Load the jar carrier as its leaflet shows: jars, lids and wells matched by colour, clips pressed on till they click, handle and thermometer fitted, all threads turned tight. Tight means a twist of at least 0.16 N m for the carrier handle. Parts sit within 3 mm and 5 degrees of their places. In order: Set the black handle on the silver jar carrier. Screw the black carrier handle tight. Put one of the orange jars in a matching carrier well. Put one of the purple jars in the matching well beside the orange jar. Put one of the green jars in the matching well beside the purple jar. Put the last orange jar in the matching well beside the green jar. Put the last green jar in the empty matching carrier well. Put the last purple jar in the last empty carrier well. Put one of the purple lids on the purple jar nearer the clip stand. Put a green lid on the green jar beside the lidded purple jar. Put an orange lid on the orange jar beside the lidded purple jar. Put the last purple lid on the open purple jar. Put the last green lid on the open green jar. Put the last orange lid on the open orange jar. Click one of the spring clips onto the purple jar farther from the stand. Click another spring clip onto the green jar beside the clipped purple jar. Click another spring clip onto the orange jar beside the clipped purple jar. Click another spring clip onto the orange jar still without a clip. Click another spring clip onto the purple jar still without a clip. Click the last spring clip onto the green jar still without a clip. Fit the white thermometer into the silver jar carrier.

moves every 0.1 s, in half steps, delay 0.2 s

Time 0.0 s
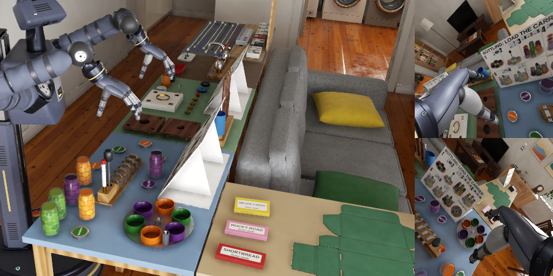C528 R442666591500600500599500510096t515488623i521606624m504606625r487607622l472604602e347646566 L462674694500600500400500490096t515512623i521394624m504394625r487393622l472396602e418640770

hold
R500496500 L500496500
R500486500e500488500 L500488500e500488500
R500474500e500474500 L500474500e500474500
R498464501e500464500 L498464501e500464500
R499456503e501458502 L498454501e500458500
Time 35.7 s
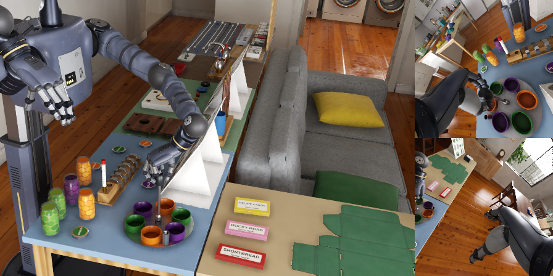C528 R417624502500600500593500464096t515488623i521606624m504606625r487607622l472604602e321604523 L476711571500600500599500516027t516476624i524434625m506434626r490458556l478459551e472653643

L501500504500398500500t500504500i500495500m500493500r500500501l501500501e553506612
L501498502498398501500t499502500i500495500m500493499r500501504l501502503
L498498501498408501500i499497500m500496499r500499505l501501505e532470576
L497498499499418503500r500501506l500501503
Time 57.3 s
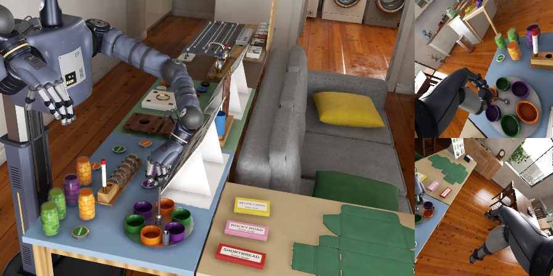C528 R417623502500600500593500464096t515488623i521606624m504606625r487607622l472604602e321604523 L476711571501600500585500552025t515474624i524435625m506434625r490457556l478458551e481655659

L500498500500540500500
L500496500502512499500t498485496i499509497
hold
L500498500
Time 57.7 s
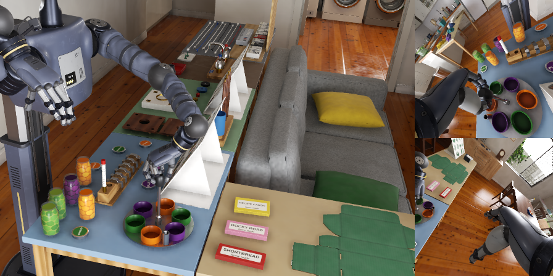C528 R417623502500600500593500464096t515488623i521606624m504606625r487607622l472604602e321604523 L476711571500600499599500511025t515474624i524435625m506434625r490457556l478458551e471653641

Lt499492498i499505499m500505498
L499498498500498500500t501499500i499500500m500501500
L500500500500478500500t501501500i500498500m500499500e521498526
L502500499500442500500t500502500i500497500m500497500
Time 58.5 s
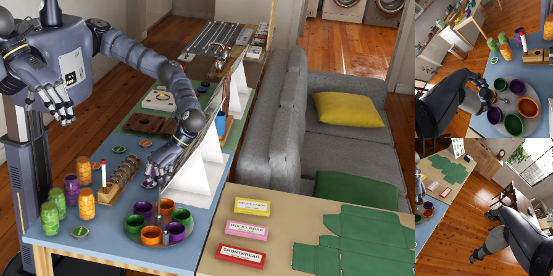C528 R417624502500600500593500464096t515488623i521606624m504606625r487607622l472604602e321604523 L476711571501600501584499554032t515478624i524431625m506430626r490457556l478458551e478654653

L497498499498420501500r500501506l500501503
L500500500500426500500l501502503
L500502500498430501500i500501500r500500504l501501503
L498500501498434501500r500500502l501501503e504490511
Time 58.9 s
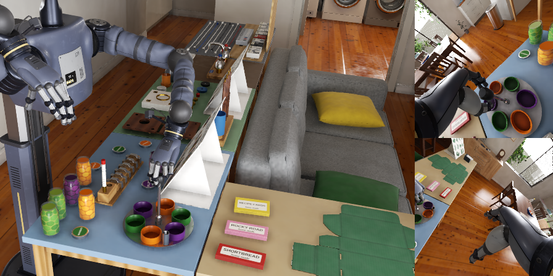C528 R417623502500600500593500464096t515488623i521606624m504606625r487607622l472604602e321604523 L476711571501600501533499594038t515480624i524427625m506427626r490460562l478460556e485648670

L498500501501432502500r500500502e497538510
L501502502501420502500l500500501e491564504
L502498499499410498500
L501498497499402498500
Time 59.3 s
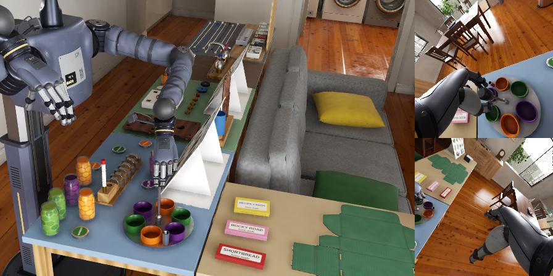C528 R417623502500600500593500464096t515488623i521606624m504606625r487607622l472604602e321604523 L476712572499600501474499596037t515480624i524428625m506427626r490460566l479461559e486651673

L501498497500396500500
L500500500502394499500e469524426
L501502502502400499500
L500500500501434497500
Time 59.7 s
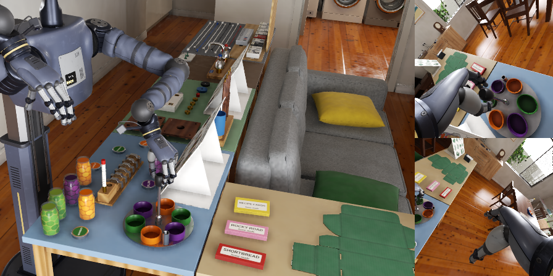C528 R417623502500600500593500464096t515488623i521606624m504606625r487607622l472604602e321604523 L476711571499600499420500560037t515480624i524428625m506427626r490460566l479461559e483656666

L498500501502474499500
L499500503
hold
L501500502502500499500
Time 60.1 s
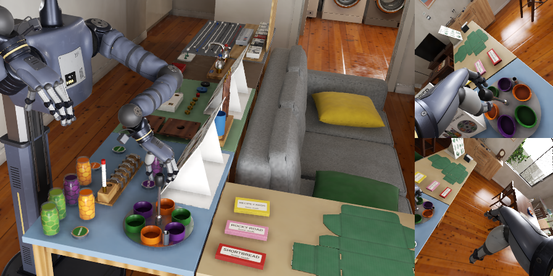C528 R417624502500600500593500464096t515488623i521606624m504606625r487607622l472604602e321604523 L476711571500600499403500525037t515480624i524428625m506427626r490460566l479461559e477660655

L500500500
L500500500500482500500t500495500i500505500m500505500
L500500500500444500500e474508455
L500500500500424500500t500495500i500505500m500505500
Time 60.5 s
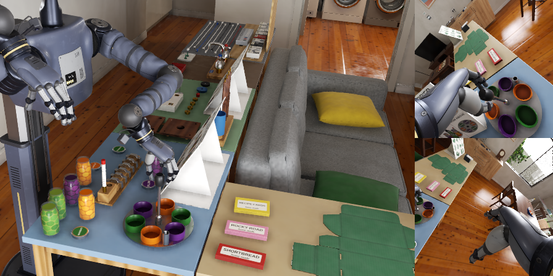C528 R417623502500600500593500464096t515488623i521606624m504606625r487607622l472604602e321604523 L476711571500600500403500523037t515480624i524428625m506427626r490460566l479461559e477660655

L500500500502430499500t501500500i500506500m500506500e465496443
L500500500502448499500t501501500i500505500m500505500e476486460
L500500500500470500500i500506500m500506500
Lt500492498i499502499m500502498
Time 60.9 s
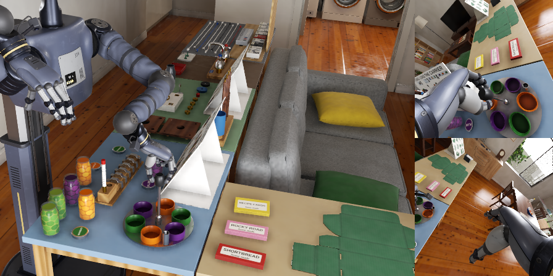C528 R417623502500600500593500464096t515488623i521606624m504606625r487607622l472604602e321604523 L476711571500600500403500475028t515477625i524434626m506434626r490460566l479461559e471661645

L499500503500510500500t501486497i499504498m500505497r500500498l500499498
L498500501500534500500t502481495i498506497m500507496r500500497l501500497
L500498500500558500500t501483496i499508498l501499497
L501498502500580500500r500500497l501499498
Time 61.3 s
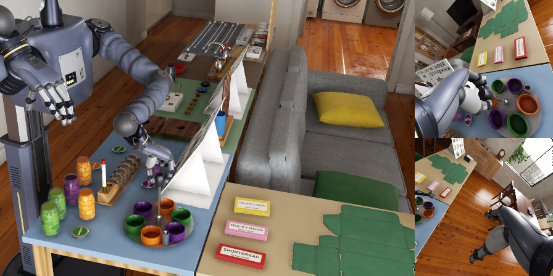C528 R417623502500600500593500464096t515488623i521606624m504606625r487607622l472604602e321604523 L476711571500600500404500473025t515475624i524436625m506435625r490459565l479461558e469660642

L503498501500598500500t500485497i499508498r500500497l501500498
L502498499500610500500l500500498
L500498500500614500500t500484496r500500497l500500498e543472586
L501498502498610501500
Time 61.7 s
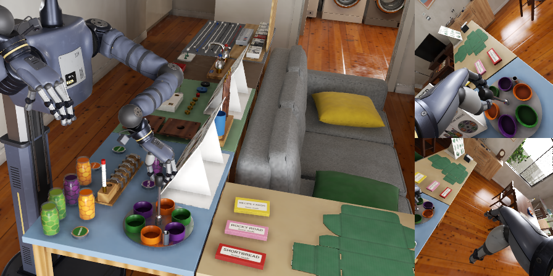C528 R417623502500600500593500464096t515488623i521606624m504606625r487607622l472604602e321604523 L476712571500600501407500536025t516475624i524436625m506435625r490460561l479460555e478657654

L501498502499600503500r500499497l500499498
L501498502498594501500e516472541
L501498502498584501500
L501498502498574501500t499485496r499499498l500499499
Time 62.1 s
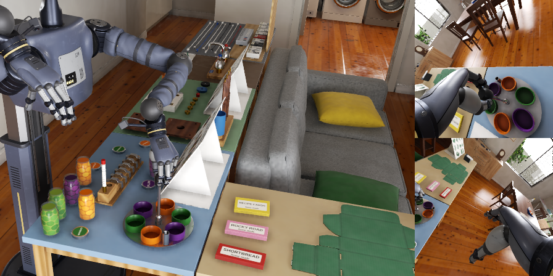C528 R417623502500600500593500464096t515488623i521606624m504606625r487607622l472604602e321604523 L476712571500600501460499592025t516475624i524436625m506435625r490459558l479460553e485652670

L503498501498568501500
L503498501498568501500
L502498499501570502500
L503498501501572502500
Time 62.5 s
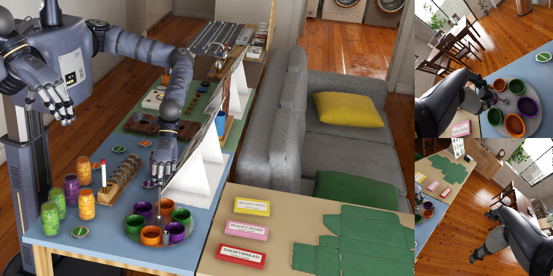C528 R417623502500600500593500464096t515488623i521606624m504606625r487607622l472604602e321604523 L476712571501600500515500599025t516475624i524435625m507435625r490458556l478458551e486649673

L503498501500578500500e484516453
L503498501500590500500
L502498499501598502500
L500498500501600502500
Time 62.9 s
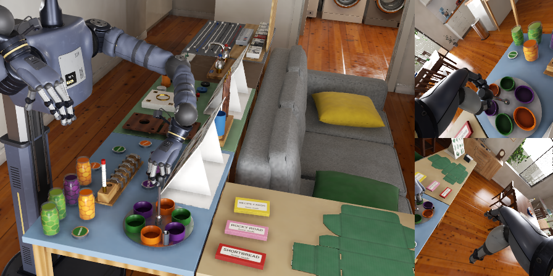C528 R417623502500600500593500464096t515488623i521606624m504606625r487607622l472604602e321604523 L476712571501600500566499575025t516474624i524435626m507434625r490458556l478458551e483654666

L501498502500596500500
L500498500500564500500
L500496500
L501496502503506501500
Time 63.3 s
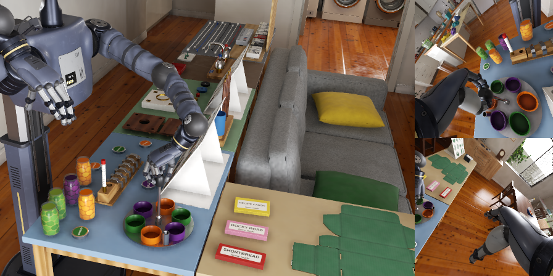C528 R417624502500600500593500464096t515488623i521606624m504606625r487607622l472604602e321604523 L476712571500600499599500512025t516474624i524435626m507434625r490458556l478458551e471653642

Lt497486496i498509497r500499499
hold
Lt499488497i499508498m499507498r500499500
L500498500499498498500t500495499i500503499m500503499
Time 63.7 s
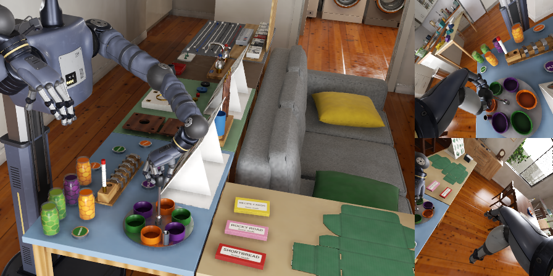C528 R417623502500600500593500464096t515488623i521606624m504606625r487607622l472604602e321604523 L476712571499600500600501509025t515474624i524435625m507434625r490458556l478458551e470653640

L500498500499492498500t501500500i500499500m500499500r500501500
L502500499500464500500t500502500i500498500m500498500e531502546
L502500499500430500500t500503500i500497500m500497500
L501500502500410500500t500504500i500496500m500496500
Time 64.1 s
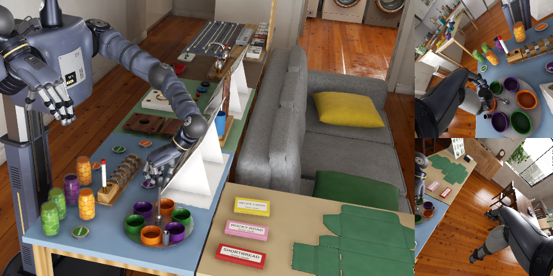C528 R417623502500600500593500464096t515488623i521606624m504606625r487607622l472604602e321604523 L476711571500600500599500515027t515476624i524434625m506433626r490458556l478458551e471653641

L501500502498404501500i499494500m500495500r500500503l500502502e547502604
L501500502498406501500t500501500r500501503l501503503
L498498501499412503500i499498500r500501507l501502505
L496498500499420503500l501501504
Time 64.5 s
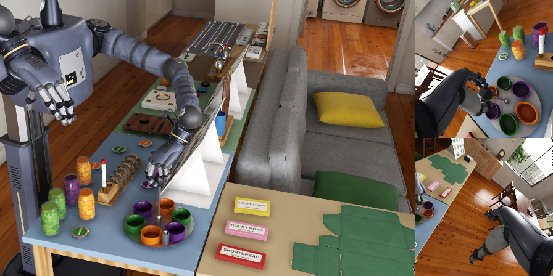C528 R417623502500600500593500464096t515488623i521606624m504606625r487607622l472604602e321604523 L477712571501600501569499573037t515479624i524428626m506428626r490459558l478460552e481654661

L497500499498426501500
L498502501498430501500r500500502l500500502e508478520
L499500503500430500500r500500502l500500502e500520515
L500500500500426500500r500500502e488566509
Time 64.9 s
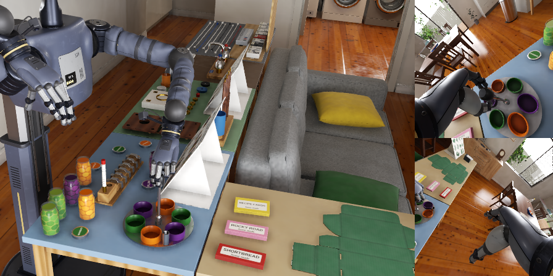C528 R417623502500600500593500464096t515488623i521606624m504606625r487607622l472604602e321604523 L476711571500600500517500599037t515479624i523427626m506427626r490459563l479461557e486648672

L502500499500424500500r500500502l500500502e482574498
L504500499500450500500
hold
L500500500500496500500
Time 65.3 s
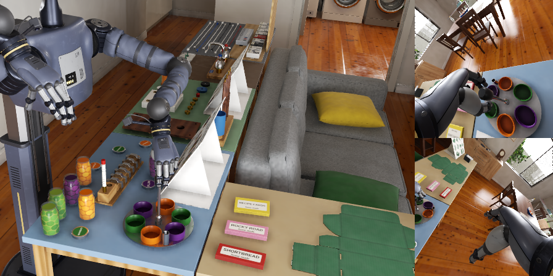C528 R417623502500600500593500464096t515488623i521606624m504606625r487607622l472604602e321604523 L476711571500600500465500594037t515479624i523427626m506427626r490460566l478461559e484658674

L501500502
hold
hold
hold
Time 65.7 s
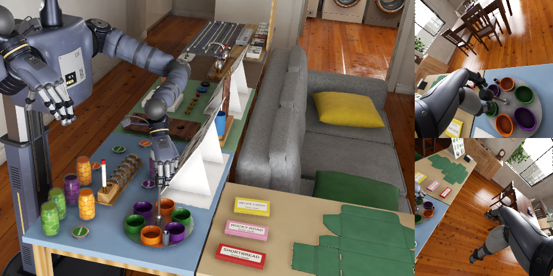C528 R417623502500600500593500464096t515488623i521606624m504606625r487607622l472604602e321604523 L476711571500600500462500592037t515479624i523427626m506427626r490460566l478461560e484659673

L498500501502462499500t500495500i500506500m500506500
L498500501502424499500
L500500500499422498500i500506500m500506500
L500500500499440498500t500501500i500506500m500506500
L500500500500462500500i500506500m500506500
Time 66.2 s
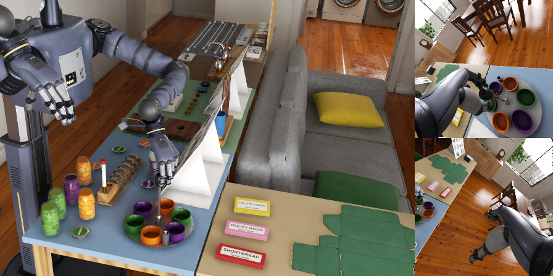C528 R417623502500600500593500464096t515488623i521606624m504606625r487607622l472604602e321604523 L476711571500600500438499578030t515476624i523431626m506431626r490460566l478461560e482661669

L500500500500480500500t501499500i500502500m500501500
L500502500502502499500t502486497i499505498m500505497r500500498l501499499
L499502503502522499500t503473492i498510496m499510495r500500497l501500497
L499500503500546500500t504467488i498514494m499514493l501500497
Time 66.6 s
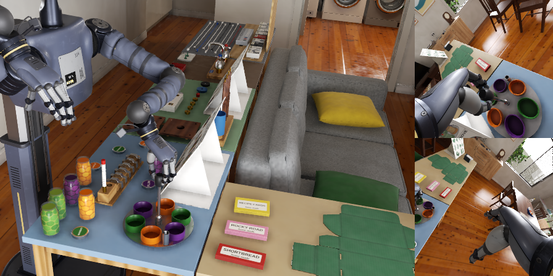C528 R417624502500600500593500464096t515488623i521606624m504606625r487607622l472604602e321604523 L476711571500600499417500555028t514478625i524435626m506435626r490460566l478461560e479664663

L500500500500570500500t503469489i498515495r500500497l501500497e520480546
L500500500500588500500i498516495m500515494r500500497l501500497
L500500500501596502500t502470489e521460537
L500500500499590503500r500500497l500500498
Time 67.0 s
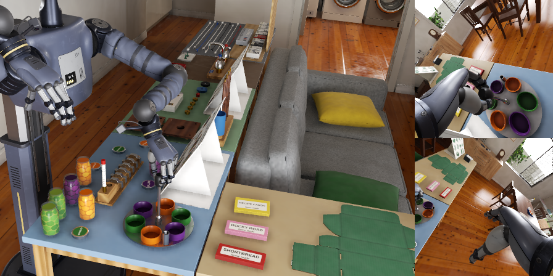C528 R417623502500600500593500464096t515488623i521606624m504606625r487607622l472604602e321604523 L476712571500600501439500579024t516474624i524435625m505436625r490460563l479461557e482662669

L500498500498580501500
L500498500498568501500t501470489r500499497l500500498
L500498500498542501500e500496496
L498498501
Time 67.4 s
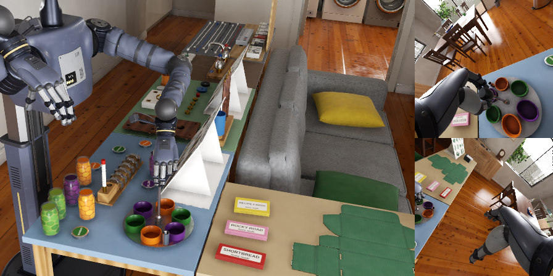C528 R417623502500600500593500464096t515488623i521606624m504606625r487607622l472604602e321604523 L476712571500600501501499600024t517474624i524435625m506436625r490460560l479461554e485656674

Lt497470489i498517494m500513494r500499498l500499499
hold
L498498501500508500500t495470489
L498500501500536500500r499499499l500499499
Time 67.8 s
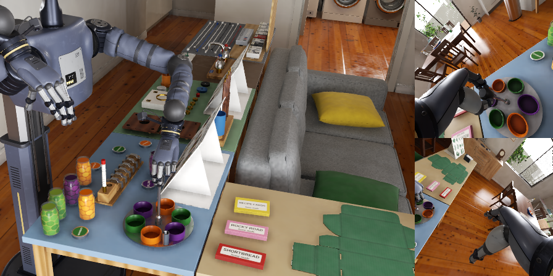C528 R417623502500600500593500464096t515488623i521606624m504606625r487607622l472604602e321604523 L476712571500600500519500598023t519474624i523435626m506437625r490459557l479461552e485655673

L499500503500564500500
L499498503500554500500
L496498501500526500500
Lt493470489r500499500l500499500
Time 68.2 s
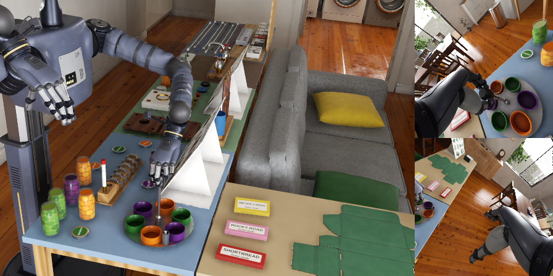C528 R417623502500600500593500464096t515488623i521606624m504606625r487607622l472604602e321604523 L476712571500600500542500591023t519474624i524435625m506437625r490458556l478459551e484657670

L497498503
Lt491470489m500512495
L497498503501508502500
L497498503501514502500
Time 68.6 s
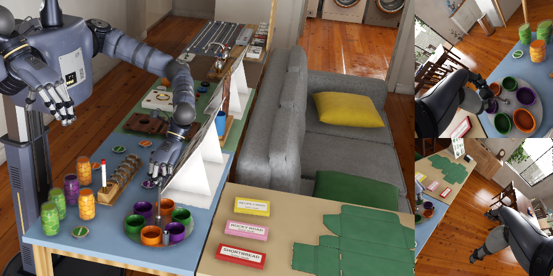C528 R417623502500600500593500464096t515488623i521606624m504606625r487607622l472604602e321604523 L476712571500600500551500586023t520474624i524435626m506437625r490457556l478458551e483658669

L496498501500514500500t489471488m500512494
hold
hold
Lt488470488
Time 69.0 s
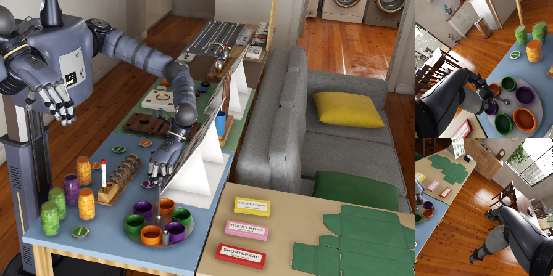C528 R417624502500600500593500464096t515488623i521606624m504606625r487607622l472604602e321604523 L476712571500600500556500583023t520474624i524434626m505437625r490457556l478458551e483658667

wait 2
Ri501500500r500487501l500497502 Lt487471488i498516495m501513494
Ri502500500m501500500r500460494l502476507
Ri502500500m502500500r502439468l506444494
Rm502500500r503449451l507439465
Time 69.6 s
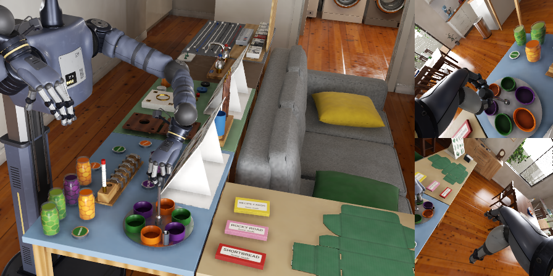C528 R417623502500600500593500464096t515488623i522605624m504606625r487599622l472602603e321604523 L476712571500600500556500583023t519473624i525435625m505437625r490457556l478458551e483658667

Rr502476453l504462454
Rr501496474l501491465
Rl500500488
Rt500501501i501497501m500498500l501501495 Lt493473490i497513495
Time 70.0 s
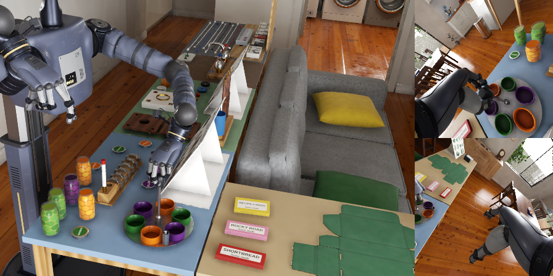C528 R417623502500600500593500464096t515488623i523606624m506606625r490540576l479537575e321604523 L476712571500600500556500583022t519473624i525436625m505437625r490457556l478458551e483658668

R501508508500496500500t500510501i501487501m500490500 L500500500t494488497i499506499m501506498
R505522517500490500500t500512501i500485501m500488500 L500502500t500501500i500499500m500499500
R509546535500482500500t500515501i500488500m500488500e495522493 Lt499502500i500498500m500498500
R516572552500472500500t500506500i500497500m500495500e492534490 Lt499502500i500497500m500497500
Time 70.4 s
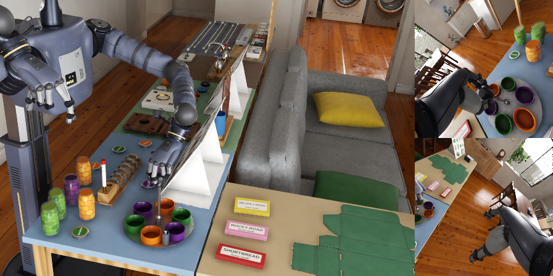C528 R417625503500600500594500466090t515494624i524596626m506600625r490540566l479539560e321606522 L476712571500600500557500582023t519474624i525435626m505436625r490457556l478458551e482658667

R521588565500464500500t500506500i500497500m500495500e496536489 L501500502t499503500i500496500m500496500
R522594573500462500500i500499500m500499500 L501496502t498508500i500491500m500490500r500501502l500501501
R521596576500460500500t500512500i500495500m500495500r500500498l500500498 L501484502t497516500i499484500m501483500r500500504l501502505
R518596574502460499500t500501500i500501500m500499500r500500499l500500499 L501472502t497516500i499483500m501482500r500501505l500501503
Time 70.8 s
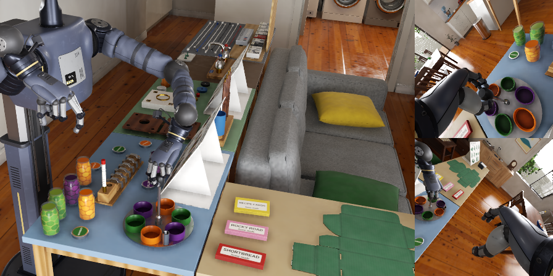C528 R421641515500600500599500487071t515504624i524589626m506591625r490540566l479539560e320613520 L476712571500600500557500582031t519478624i525431626m505432625r490457556l478458551e483658667

R517598575502460499500i500500499m500498500 L498456507500498500500r500501503l501501505
R512598575500460500500i500501500r500500501l500500501 L491446516500494500500t499504500m501494500r500503504l501501504e514466520
R506598575500460500500 L481460544500484500500t499501500
R500598575500460500500 L468490577500474500500r500501503
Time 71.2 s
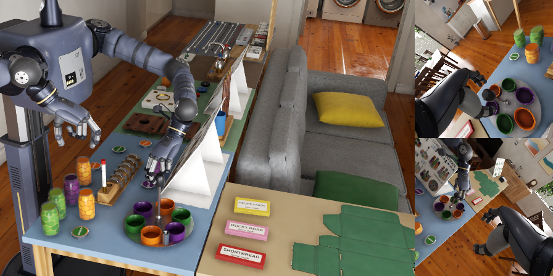C528 R425660529500600500599500514065t515508624i524588625m506589625r490540565l479539559e322617517 L476706572500600500557500582065t516493624i524414626m506414625r490458561l478460555e483656668

R494598578500460500500 L458516600500468500500r500500502l500500501
R490598577500460500500 L454530608501466502500l500500501
R484598575500460500500 L460540610501464502500r500500502
R481598572500460500500 L468542609501462502500
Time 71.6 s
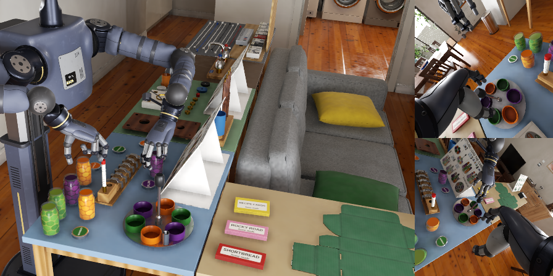C528 R425682546500600500590500543067t515506624i524588626m506589625r490540566l478539560e329623512 L470702586501600500542500591067t515494624i524413626m506412625r490460564l479461559e487652686

R477598572502460499500 L477542612501462502500
R475596572502460499500 L492542615501464502500
R474592570500462500500 L502542615500464500500e450506619
R477586567500464500500 L513542615500464500500
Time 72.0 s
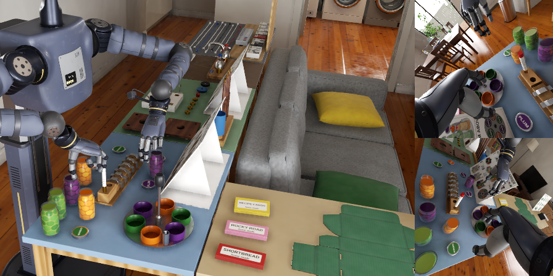C528 R420706564500600500570500571067t515506624i524588626m506589625r490540566l478539560e340639507 L463712614500600500511500599067t515494624i524413626m506412625r490460566l479461559e481657719

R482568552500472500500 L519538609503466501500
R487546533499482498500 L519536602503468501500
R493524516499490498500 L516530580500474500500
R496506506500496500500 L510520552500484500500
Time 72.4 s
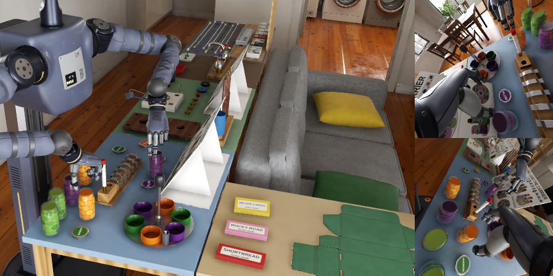C528 R416723577500600500551500586067t515506624i524588626m506589625r490540566l478539560e347654507 L466721638500600500485500599067t515494624i524413626m506412625r490460566l479461559e467655743

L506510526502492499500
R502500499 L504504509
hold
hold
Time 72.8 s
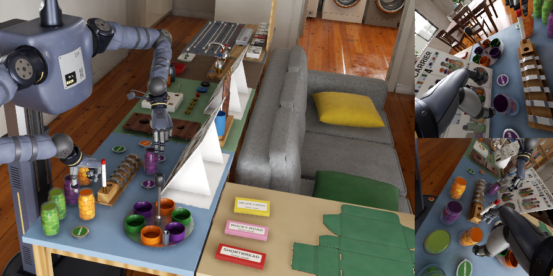C528 R415725578500600500549500587067t515506624i524588626m506589625r490540566l478539560e347655507 L468725648500600500474500597067t515494624i524413626m506412625r490460566l479461559e461654749

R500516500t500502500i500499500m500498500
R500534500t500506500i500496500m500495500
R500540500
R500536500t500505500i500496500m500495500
